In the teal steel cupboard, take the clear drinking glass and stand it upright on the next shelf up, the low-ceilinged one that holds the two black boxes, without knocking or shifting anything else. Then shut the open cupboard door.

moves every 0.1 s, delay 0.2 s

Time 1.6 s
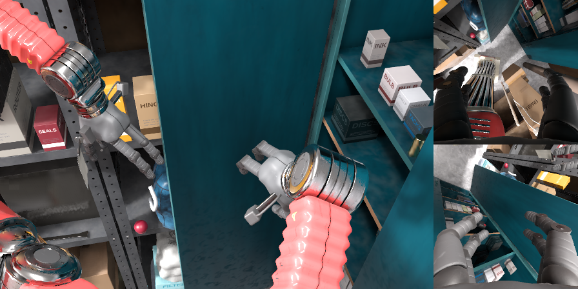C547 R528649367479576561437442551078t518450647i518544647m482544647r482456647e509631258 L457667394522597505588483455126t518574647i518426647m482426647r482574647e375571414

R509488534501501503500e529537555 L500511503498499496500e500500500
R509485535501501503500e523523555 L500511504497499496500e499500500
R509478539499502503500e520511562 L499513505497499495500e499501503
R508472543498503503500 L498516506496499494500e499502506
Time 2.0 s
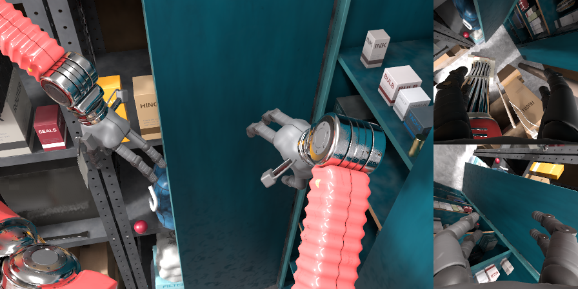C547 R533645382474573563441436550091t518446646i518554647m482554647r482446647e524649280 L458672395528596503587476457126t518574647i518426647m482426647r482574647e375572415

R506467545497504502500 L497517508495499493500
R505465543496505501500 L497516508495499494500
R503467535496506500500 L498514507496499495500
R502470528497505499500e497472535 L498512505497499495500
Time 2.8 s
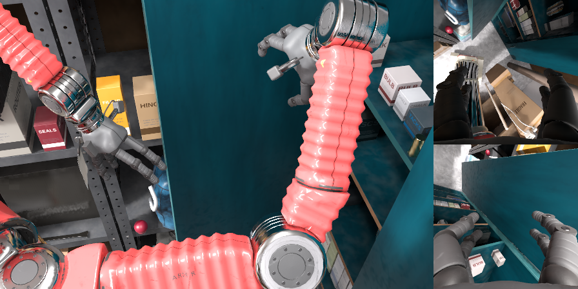C547 R537624411477578559449439560091t518446646i518554647m482554647r482446647e530639324 L457683400541591494583460462126t518574647i518426647m482426647r482574647e375574418

L500499499
hold
hold
R499498499 L499498499
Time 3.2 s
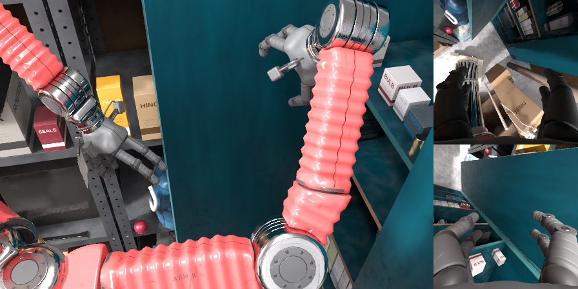C547 R537624410478577560449438560091t518446646i518554647m482554647r482446647e530639324 L457683400541591494583460462126t518574647i518426647m482426647r482574647e375573418

R499497498 L499497498
hold
hold
hold
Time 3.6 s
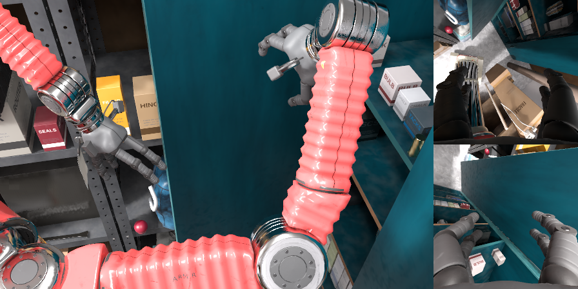C547 R537624410478577560449438560091t518446646i518554647m482554647r482446647e530639324 L457683400541591494583460462126t518574647i518426647m482426647r482574647e375573418

hold
R500500499 L500500500
R500503499e500504499 L500503500e500505501
R499508499e500509499 L499508499e500510501
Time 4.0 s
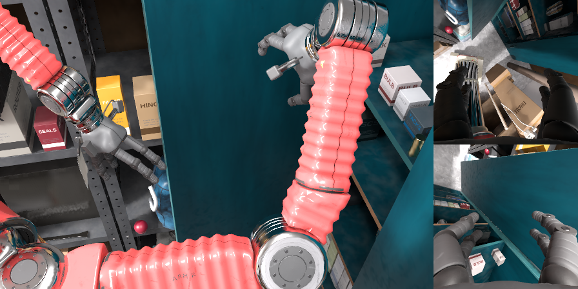C547 R537624410478577560449438560091t518446646i518554647m482554647r482446647e530639324 L457683400541591494583460462126t518574647i518426647m482426647r482574647e375573418

R499513499e500514500 L499513499e499515502
R500517499e500518499 L499517499e499519502
R500521500e500521499 L500521499e501522501
R500524500e501524497 L500524499e503523499
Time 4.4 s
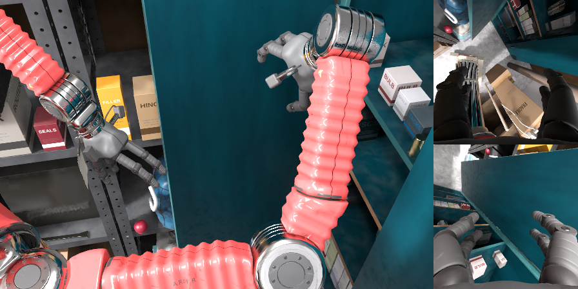C547 R537628410478577560449438560091t518446646i518554647m482554647r482446647e530642323 L457687400541591494583460462126t518574647i518426647m482426647r482574647e375577419

R499526499e501525497 L499526500e504523499
R499523499e500523498 L499523500e502522499
R499520499e500521499 L499520499e500522500
R499519499e500521500 L499520499e500522501
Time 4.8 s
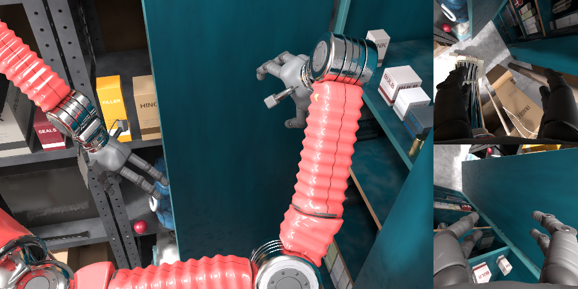C547 R537639410478577560449438560091t518446646i518554647m482554647r482446647e530652322 L457699400541591494583460463126t518574647i518426647m482426647r482574647e376586419

R499520499e500521500 L499520499e501522501
R499519500e500520500 L500519499e500521501
R499521499e500522500 L500520499e500522501
R499520499e500522500 L500521500e501522501
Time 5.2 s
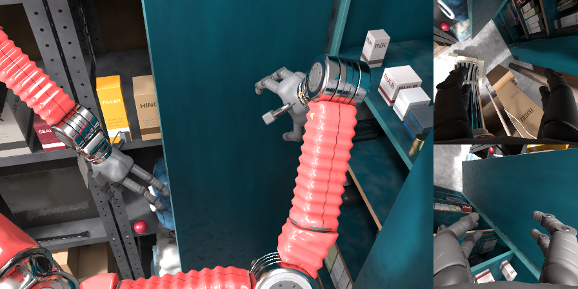C547 R537647410478577560449438560091t518446646i518554647m482554647r482446647e530661322 L457706400541591494583460462126t518574647i518426647m482426647r482574647e376595419

R499520499e500522500 L499521500e500522501
R500520499e500521500 L499520499e500521501
R500519499e500520500 L499518499e500521501
R499520499e500521500 L499520499e501521501
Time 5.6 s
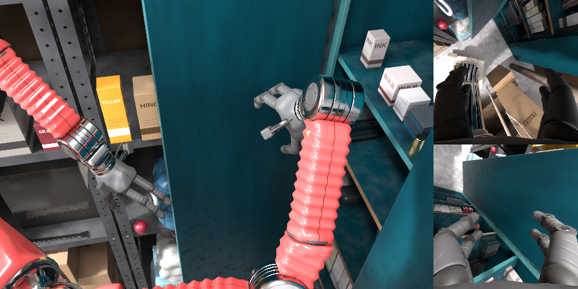C547 R537657410478577560449438560091t518446646i518554647m482554647r482446647e530670322 L457717400541591494583460463126t518574647i518426647m482426647r482574647e376605419

R499518499e500520500 L500519500e500520501
R500520500e501521500 L500520499e500521501
R500519500e500521500 L500519499e499522501
R500521499e501522500 L499521499e500522501
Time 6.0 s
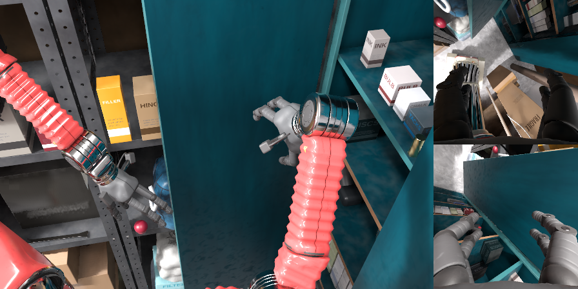C547 R537666410478577560449438560091t518446646i518554647m482554647r482446647e530679322 L457726400541591494583460462126t518574647i518426647m482426647r482574647e376614420

R499522499e501523500 L499522500e501523501
R499521499e501523500 L500521500e501522501
R499520499e501522500 L500520500e500522502
R500519499e501521500 L499519499e500521502
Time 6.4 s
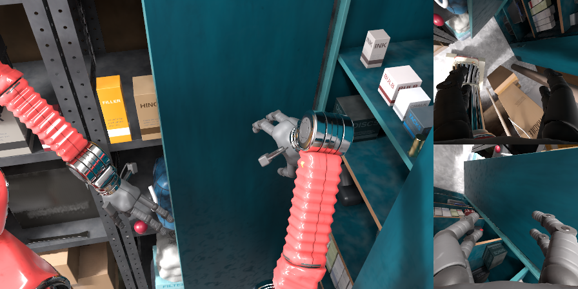C547 R537676411478577560449438560091t518446646i518554647m482554647r482446647e531688322 L457735400541591494583460462126t518574647i518426647m482426647r482574647e376623420

R499517499e501520501 L499517499e498521503
R499511499e500516503 L500512499e496520505
R499507499e500511502 L500508499e497514505
hold
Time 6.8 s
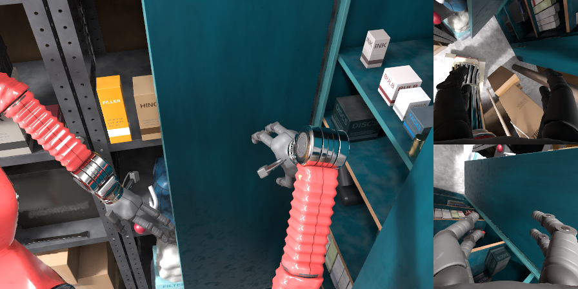C547 R537684410478577560449438560091t518446646i518554647m482554647r482446647e531697322 L457743400541591494583460462126t518574647i518426647m482426647r482574647e376632421

hold
hold
hold
hold
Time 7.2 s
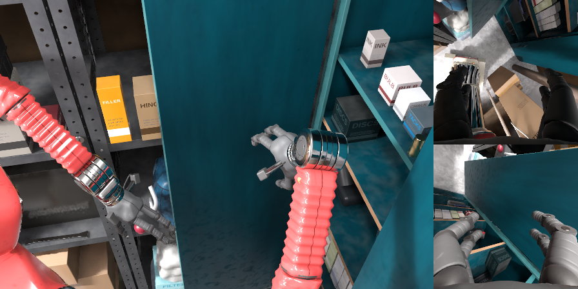C547 R537685410478577560449438560091t518446646i518554647m482554647r482446647e531700323 L457744400541591494583460462126t518574647i518426647m482426647r482574647e375636423

hold
R499502499 L499501499
R499506499e500507500 L499505499e500508503
R500511499e501513501 L499511500e499514505
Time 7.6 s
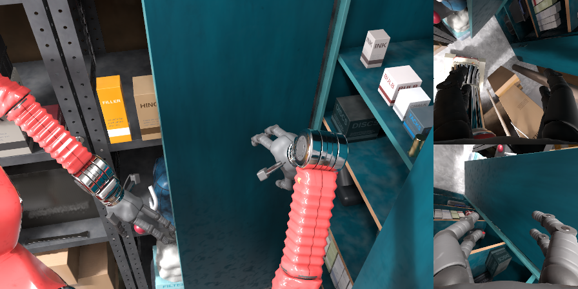C547 R537685410478577560449438560091t518446646i518554647m482554647r482446647e531700323 L457745400541591494583460463126t518574647i518426647m482426647r482574647e375636422

R500516500e501517501 L500516500e500519505
R500519501e501520500 L500518500e501520502
R500523499e502523499 L500523499e503522501
R499526499e502526498 L500527499e505523500
